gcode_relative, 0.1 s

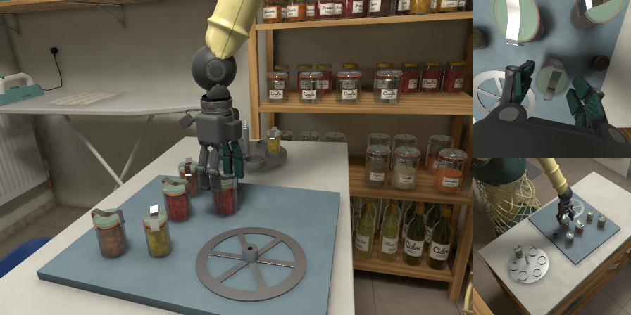R 699 -176 101, 0 0 -100, -52 -85 0, 70. Base. Camera 614 481 410, 7 -93 -37, -100 -6 -6

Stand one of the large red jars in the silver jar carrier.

G91 G1 X-0.3 Y-0.8 Z-8.7
